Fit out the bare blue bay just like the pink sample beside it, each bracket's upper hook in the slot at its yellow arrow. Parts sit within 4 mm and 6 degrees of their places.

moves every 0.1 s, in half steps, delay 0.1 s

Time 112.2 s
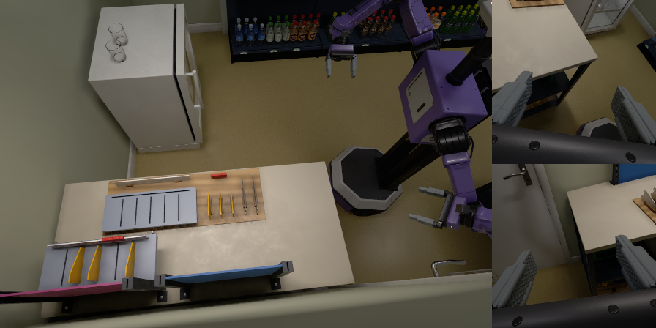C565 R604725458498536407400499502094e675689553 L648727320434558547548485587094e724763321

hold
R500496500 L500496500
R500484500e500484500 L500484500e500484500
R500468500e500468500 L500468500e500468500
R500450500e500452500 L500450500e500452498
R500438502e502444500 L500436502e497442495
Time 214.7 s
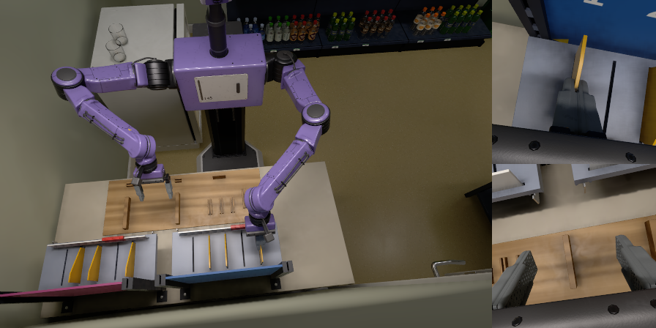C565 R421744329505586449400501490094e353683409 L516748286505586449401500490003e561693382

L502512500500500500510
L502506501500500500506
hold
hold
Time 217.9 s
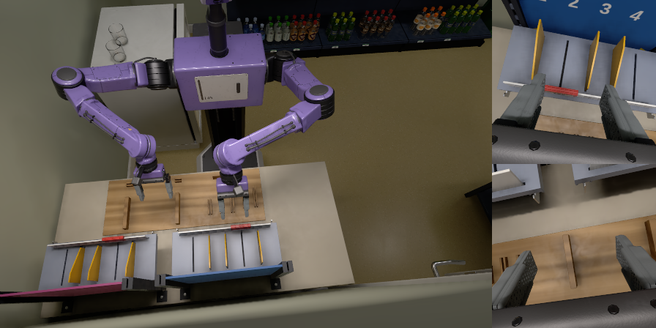C565 R421744330505586449400501490094e353683409 L492722304506579439401500490065e557677385

L418538411515500502500
L417538413515500502486
L430534427513500501500
L447526443509500502500
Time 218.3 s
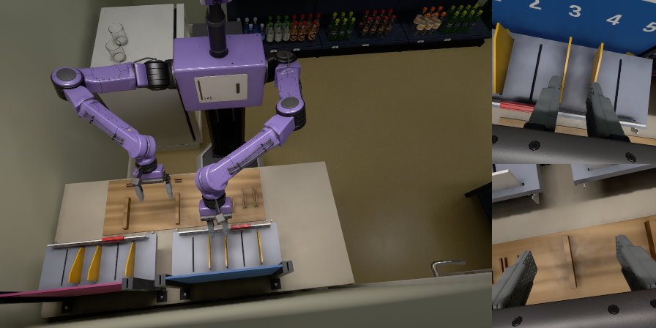C565 R421744329505586449400501491094e353683409 L478728289506584447401501490032e532685380

L461520458506500500500
L475514475
hold
L495502495
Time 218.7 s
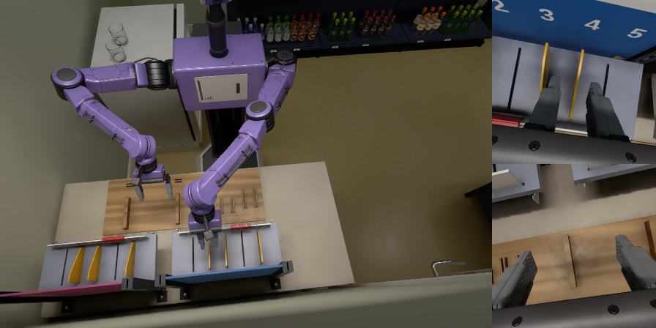C565 R420744329505586449400501491094e353683409 L473731284506586449401501490032e512693384

hold
hold
hold
L500500500
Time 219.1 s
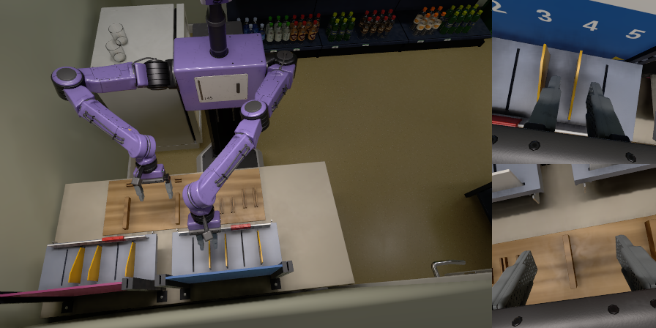C565 R421744329505586449400501490094e353683409 L473731284506586449401501490032e510693385

hold
L499512496494500500500
L496526491485500499500
L494550483477500499500
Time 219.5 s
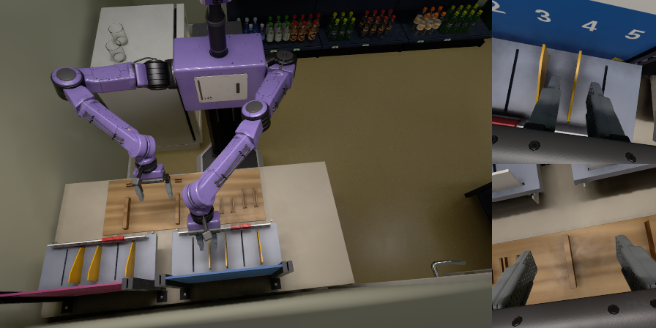C565 R420744329505586449400501490094e353683409 L472733283506584446401501490032e514693383

L491570480471502499496
L490578484477502499500
L492570492485502499497
L495554497
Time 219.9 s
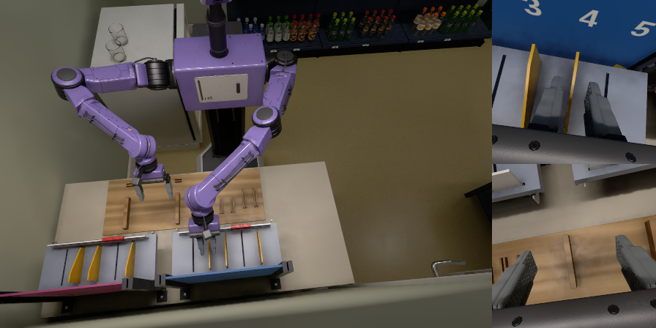C565 R421744329505586449400501490094e353683409 L471744280506576436400500490026e521697381

L500538500
hold
L502510500
hold
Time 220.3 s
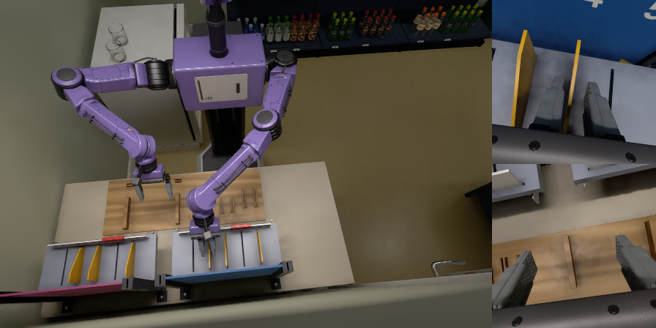C565 R421744329505586449400501490094e353683409 L471749280506576435400500490026e521700380

L500502500500500500474
hold
hold
hold
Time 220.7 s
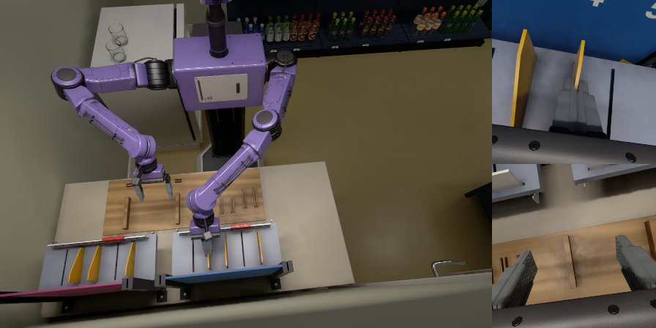C565 R421744329505586449400501490094e353683409 L471749280506576435400500490003e521700380

hold
L500498500
hold
L498498500
L498500500500500500510
L498500500500500500506
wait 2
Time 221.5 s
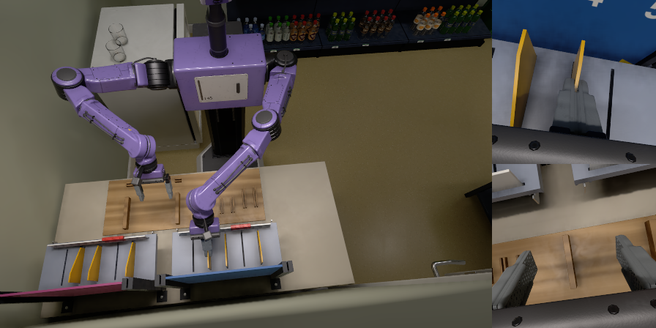C565 R421744329505586449400501490094e353683409 L471749280506576435400500490003e520700381

hold
hold
hold
hold
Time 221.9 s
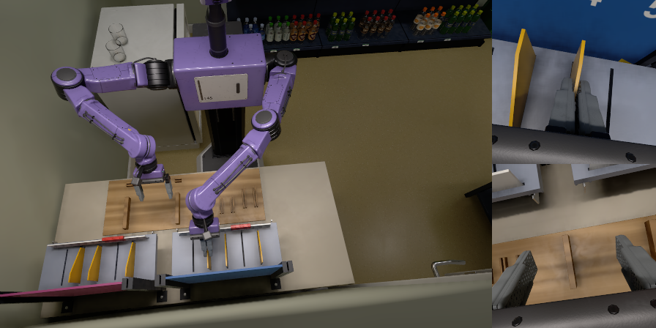C565 R421744329505586449400501490094e353683409 L471749280506576435400500490007e520700381

L502496500
L500490500
L500482500
L500474502
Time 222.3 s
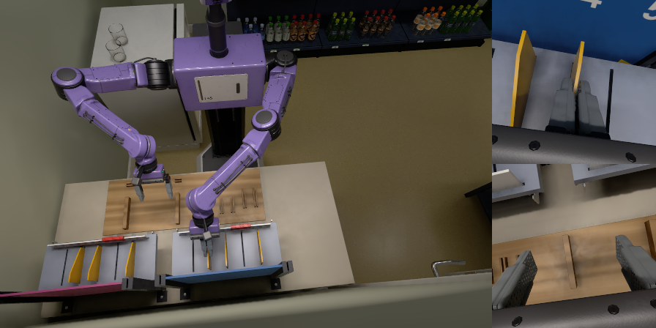C565 R421744329505586449400501490094e353683409 L471748280506576435400500490007e520700381

L500466502
L502458501
L505444505
L511432512500500500523
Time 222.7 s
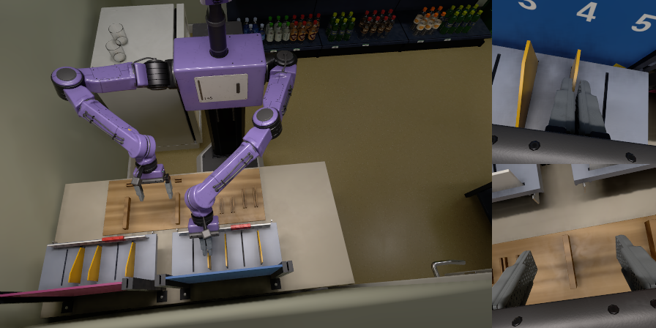C565 R421744329505586449400501490094e353683409 L471743280506576435400500490007e521697381

L529428532
L548434554500500500535
L568442576
L579448587502500501524
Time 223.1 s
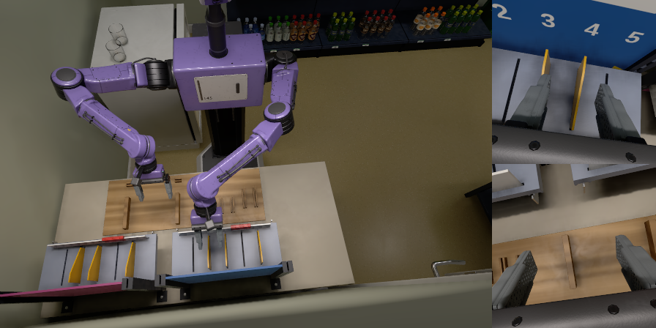C565 R420744329506586449400501490094e353683409 L477730287506575434400500491053e536685380

L583450593
L580452591504500501516
L572458583
L561466571
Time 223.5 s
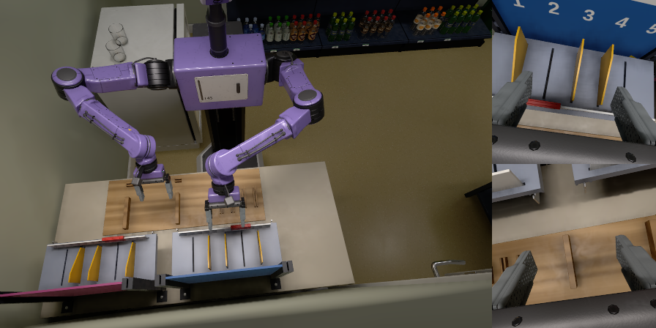C565 R421744329506586449400501490094e353683409 L490722302505576435400499491094e557676385

L543480547
L523492525
hold
hold
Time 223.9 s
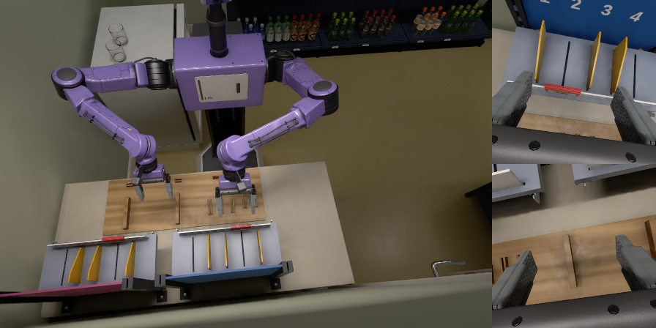C565 R421744329505586449400501490094e353683409 L496720308505576436400499491094e563673389

hold
hold
hold
hold
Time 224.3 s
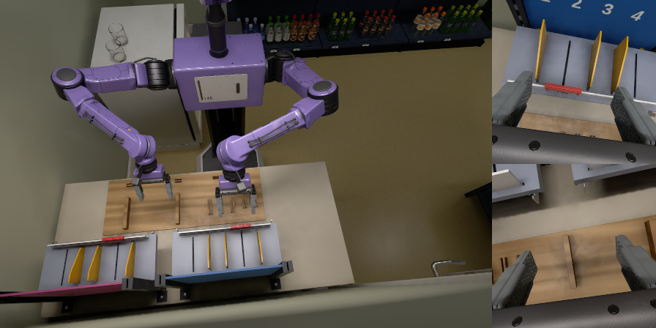C565 R421744329505586449400501490094e353683409 L496720308506577436400499491094e563673389

hold
hold
hold
hold
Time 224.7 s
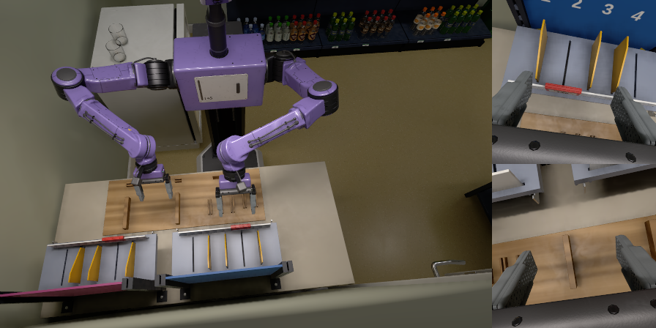C565 R421744329505586449400501490094e353683409 L496720308506577436400499491094e563673389

hold
hold
hold
hold
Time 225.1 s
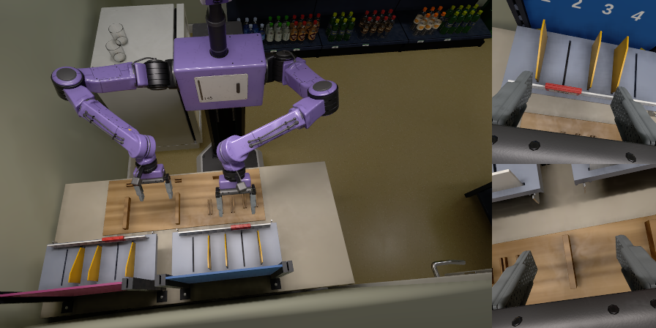C565 R421744329505586449400501490094e353683409 L496720308506577436400499491094e563673389

hold
hold
hold
hold
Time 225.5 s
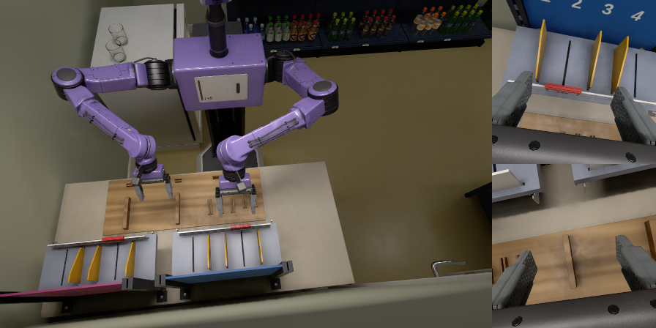C565 R421744329505586449400501490094e353683409 L496720308506577436400499491094e563673389

done
